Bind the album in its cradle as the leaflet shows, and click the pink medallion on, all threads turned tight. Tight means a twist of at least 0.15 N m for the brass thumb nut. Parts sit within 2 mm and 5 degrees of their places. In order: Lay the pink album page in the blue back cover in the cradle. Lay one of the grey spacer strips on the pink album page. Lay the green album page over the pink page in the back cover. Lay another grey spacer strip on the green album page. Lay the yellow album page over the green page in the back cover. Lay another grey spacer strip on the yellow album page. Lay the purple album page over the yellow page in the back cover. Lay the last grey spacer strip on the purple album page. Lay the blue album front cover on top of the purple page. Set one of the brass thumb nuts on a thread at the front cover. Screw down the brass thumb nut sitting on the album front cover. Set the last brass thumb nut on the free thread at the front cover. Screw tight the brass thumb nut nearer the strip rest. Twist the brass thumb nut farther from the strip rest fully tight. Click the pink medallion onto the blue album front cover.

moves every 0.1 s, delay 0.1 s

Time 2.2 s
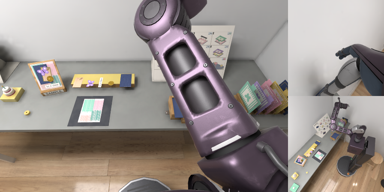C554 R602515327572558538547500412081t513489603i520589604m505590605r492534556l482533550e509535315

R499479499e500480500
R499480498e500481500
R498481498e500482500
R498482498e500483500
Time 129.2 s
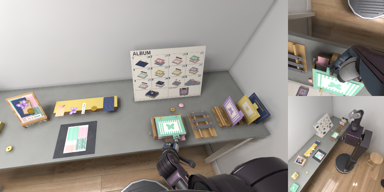C554 R538663307540519590488598485000t512534603i519542605m505543604r491536547l481535543e557620219

R499509500501499500500
R499508500t505527485i495483490m499487492
R499506500t502510497i499494498m500495498
Rt500499500i500501500m500501500
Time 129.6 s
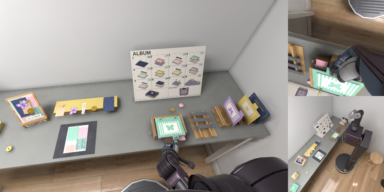C554 R538667307539518590488598485000t513534603i520542605m505543604r491536547l481535543e557620219

R499501501t500497500i499503500m499503500
R499501499t500496500i500505500m500505500
R500502493t500495500i501511499m500507500r500498502l501498502
R502502486500499499500t500495500i501512499r500499502l500499502
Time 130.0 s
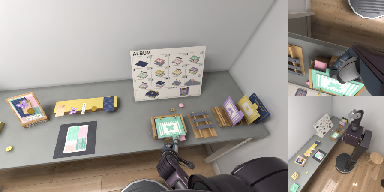C554 R538667306539518590488598485002t512530604i519543606m505546604r491536547l482535543e557620218

R510501486501495495500t500498501i501511500r500498505l500499504
R519499490503489491500i500503500r500499503l500499502
R528496499504483487500i500499500l501498503e541484500
R533494507505479484500t500494500i500503499m500507500r501499503l501499503e547481508
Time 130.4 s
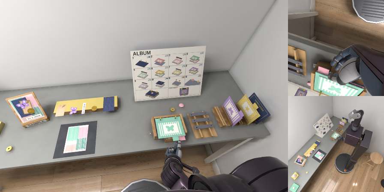C554 R542668302534514593495599486014t512526605i520555606m505552605r491534551l481534546e562617215

R535493513505478483500t500493500i500506500l501500503
R535492514505478482500m500506500r500500502l500500502
R535491515505478482500r500500501
R535491516505478482500r500500501
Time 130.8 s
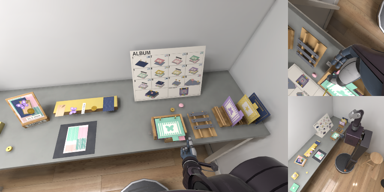C554 R555664306505503600522598496025t512521605i520558605m505558605r492533554l482533549e581608219

R535491518505478482500
R535491518505477482500
R533491518505478483500
R532491518505479482500e520480517
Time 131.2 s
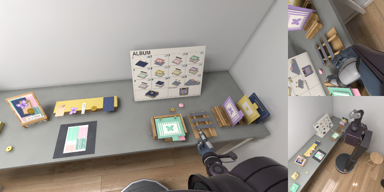C554 R569660312473498596545588514027t512520605i520559606m505559605r492533555l482533550e595597225

R531492517505479481500e519480520
R528493517505479481500e518480526
R526494516505479481500
R523494515505480481500
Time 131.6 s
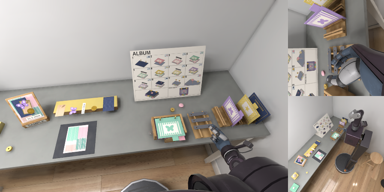C554 R582657319445503583558573536027t512520605i520559606m505559605r492533555l482533550e603589234

R520496514505480480500
R516497513506481479500
R512498511506481478500
R509500509505482478500
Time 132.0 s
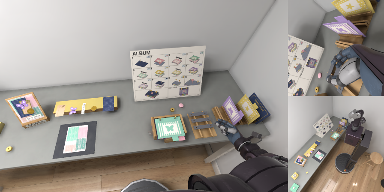C554 R590656324426516565563552558027t512520605i520559606m505559605r492533555l482533550e607582246

R505502507505483477500
R501504506505484477500
R496506504506485476500
R492508502506486475500
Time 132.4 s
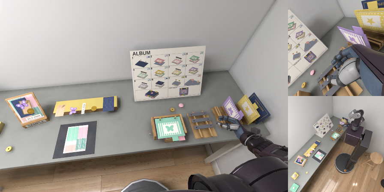C554 R593658326420538547558526577027t512520605i520559606m505559605r492533555l482533550e607581252

R486510499507488475500
R483511497507488476500
R481512496507488475500
R481512497506488474500
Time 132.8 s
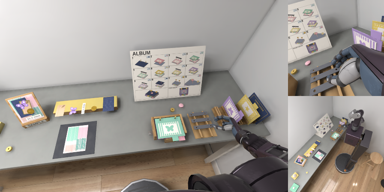C554 R588664326432563537545496589027t512520605i520559606m505559605r492533555l482533550e605586248

R481511497505488474500
R482509499504487475500
R484507500502487475500
R486504501499487474500
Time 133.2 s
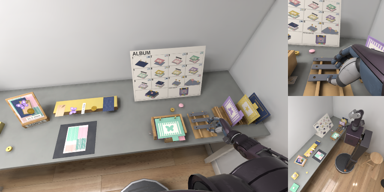C554 R582668325450581532527479594027t512520605i520559606m505559605r492533555l482533550e602591243

R491499503495488475500
R496495507491489476500
R499493509488489477500
R500495509487490478500
